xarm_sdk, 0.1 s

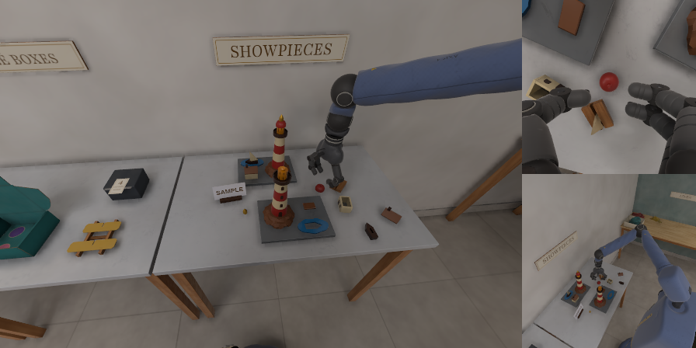R 734 -221 70, -1 0 -100, 87 49 -1, 48, tips 0 -36 158, 15 34 160, -15 34 160. Base. Camera 139 -2 651, 72 4 -69, 5 -100 0
arm.set_servo_cartesian([733.7, -221.0, 70.0, -179.6, -0.1, 119.3])
arm.set_gripper_position(266)
arm.move_thumb(0.0, -35.7, 158.3)
arm.move_index(15.2, 34.5, 160.1)
arm.move_middle(-15.2, 34.3, 160.2)
base.move(0.0, 0.0, 0.0)

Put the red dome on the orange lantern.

arm.set_servo_cartesian([735.0, -224.0, 46.3, -179.8, 0.3, 118.3])
arm.set_gripper_position(267)
arm.move_thumb(0.0, -35.5, 158.4)
arm.move_index(15.2, 34.5, 160.0)
arm.move_middle(-15.2, 34.4, 160.1)
base.move(0.0, -0.1, 0.0)
